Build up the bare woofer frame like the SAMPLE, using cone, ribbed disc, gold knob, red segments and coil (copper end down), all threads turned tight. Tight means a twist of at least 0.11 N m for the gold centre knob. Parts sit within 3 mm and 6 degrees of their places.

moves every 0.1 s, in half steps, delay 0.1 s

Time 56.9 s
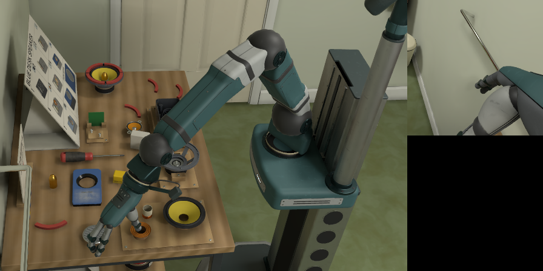C540 R477763472500600500426500433096t515488623i521606624m504606625e555673548

hold
B497500499
B487500495
B475500491
B463500486
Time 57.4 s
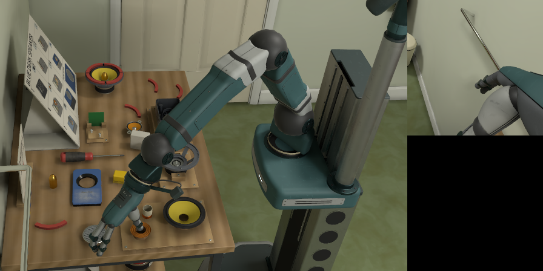C540 R479764473501600500425500434096t515488623i521606624m504606625e557674549

B453501482
B445501478
R500498503 B439501478
B436501477
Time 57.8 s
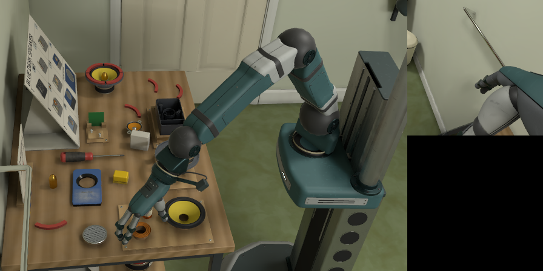C540 R497763484500600500421500438096t515488623i521606624m504606625e580674554

B435502476
B437501477
B442501480
R501500498 B450501481
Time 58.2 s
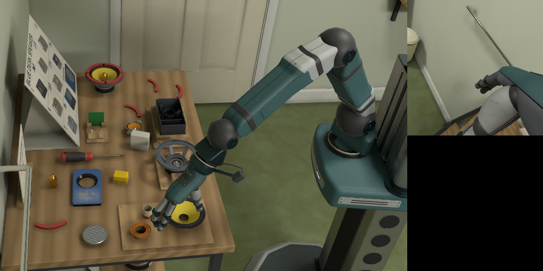C540 R515763493500600500418500443096t515488623i521606624m504606625e599673558

R498502499 B459501484
B470501490
B483500495
B496500496
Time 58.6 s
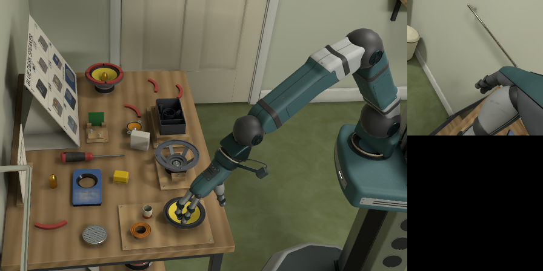C540 R527763499500600500415500447096t515488623i521606624m504606625e616674560

B511500487
B526500470
R495502504 B540499453
B549498440
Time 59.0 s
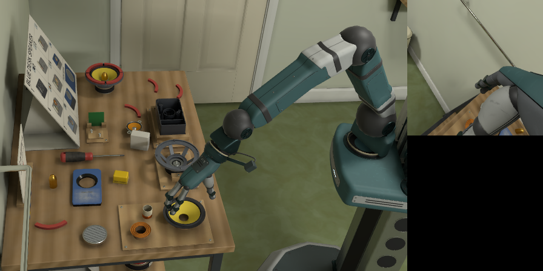C540 R516763507500600500412500452096t515488623i521606624m504606625e612673563

R498500503 B555497433
B556497433
B553497438
B545498447
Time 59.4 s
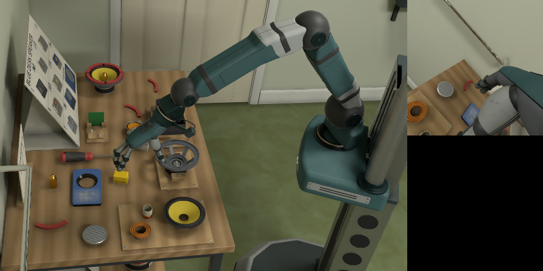C540 R477763547500600500404500472096t515488623i521606624m504606625e581673582

B533499462
R504498498 B518499479
hold
R502498497
